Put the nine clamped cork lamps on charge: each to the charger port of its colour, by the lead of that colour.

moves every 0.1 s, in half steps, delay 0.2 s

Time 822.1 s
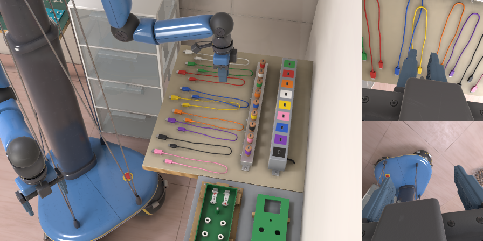C551 R396795420500600500421500439094e358762486 L525808546505600499478500402020e445763563

L463540575506498532500
L462550578508500531500
L464558574508500531500
L466562569507500530500
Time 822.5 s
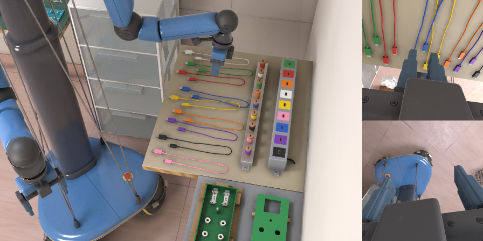C551 R396795420500600500421500439094e358762486 L517816561483598503479499402020e447762564

L470560558508500525500
L476552547505500520500
L483538535504500514500
L489526523504500509500
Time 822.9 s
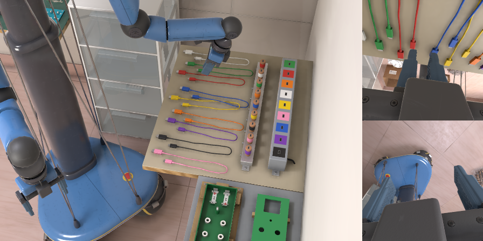C551 R397795420500600500421500439094e358762486 L510829575463592508479500402020e453761565

L496514511
hold
L500500500500500500500
hold
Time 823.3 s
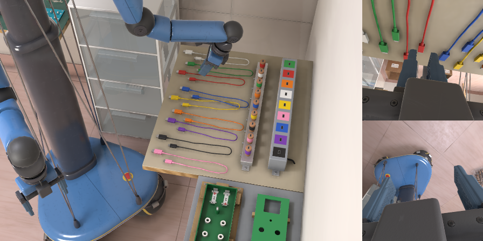C551 R397795420500600500421500439094e358762486 L508834579457590509479500402020e457761566

L496500500
L480514505501498506500
L466530507502498514500
L462536509505498520500
L464536508505498520500
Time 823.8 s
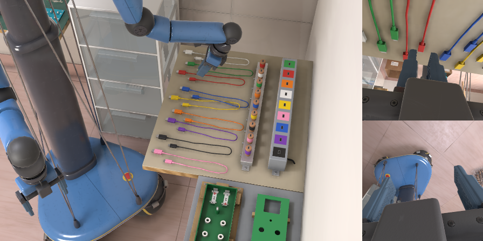C551 R396795420500600500421500439094e358762486 L505836580454588509480500402020e457761567

L474530506502498513500
L484524503
L494512501
hold
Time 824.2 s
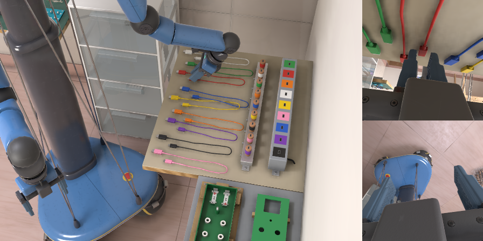C551 R397795420500600500421500439094e358762486 L499844581444582510482500402020e461760567

hold
L500500500500500500480
hold
hold
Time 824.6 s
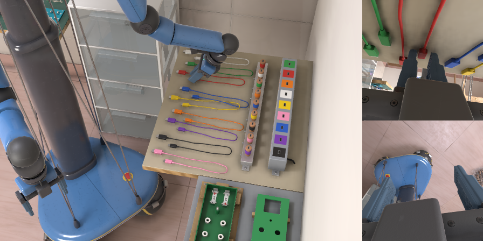C551 R396795420500600500421500439094e358762486 L498845581444582510482500402020e461760567

hold
hold
hold
L501492502500500496500
L503478501498500486500
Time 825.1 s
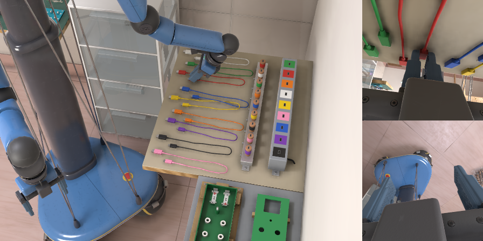C551 R397795420500600500421500439094e358762486 L498845581444582510482500402011e461760567

L507466501495500476500
L517454503494502468500
L535448503490502460500
L554448506489500454500
